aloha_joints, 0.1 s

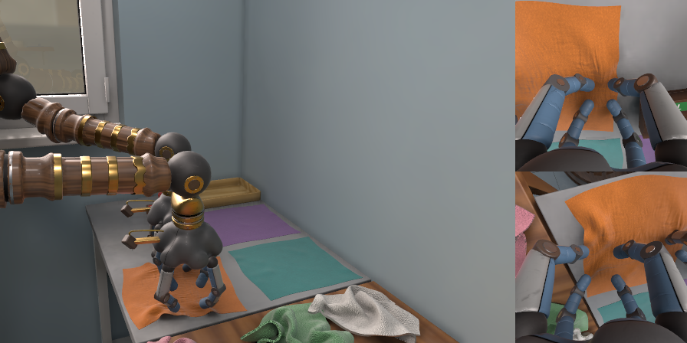R joints -2 -21 19 105 18 -83 -36, 379 -326 823, 10 18 -98, 94 31 15, 63, tips 0 -41 179, 41 0 179, 0 41 179, -41 0 179. L joints -28 13 -25 70 6 -82 -15, 448 -158 799, 0 0 -100, -39 92 0, 42, tips 0 30 179, 29 0 179, 1 -32 180, -29 0 179. Torso joints 629. Base. Camera -47 -1023 1341, 63 72 -30, 76 -65 3
[-0.486, 0.233, -0.444, 1.221, 0.105, -1.429, -0.270, 0.21, 0.000, 0.030, 0.179, 0.029, 0.000, 0.179, 0.001, -0.032, 0.180, -0.029, 0.000, 0.179, -0.037, -0.362, 0.325, 1.837, 0.315, -1.449, -0.630, 0.32, 0.000, -0.041, 0.179, 0.041, 0.000, 0.179, 0.000, 0.041, 0.179, -0.041, 0.000, 0.179, 0.629, 0.000, 0.000, 0.000]

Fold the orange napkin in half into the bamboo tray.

[-0.477, 0.227, -0.441, 1.218, 0.096, -1.426, -0.280, 0.22, 0.000, 0.034, 0.181, 0.029, 0.000, 0.179, -0.003, -0.028, 0.179, -0.029, 0.000, 0.179, -0.016, -0.365, 0.348, 1.835, 0.388, -1.443, -0.662, 0.37, 0.000, -0.044, 0.179, 0.045, 0.000, 0.179, 0.000, 0.045, 0.179, -0.044, 0.000, 0.179, 0.628, 0.000, 0.000, 0.000]
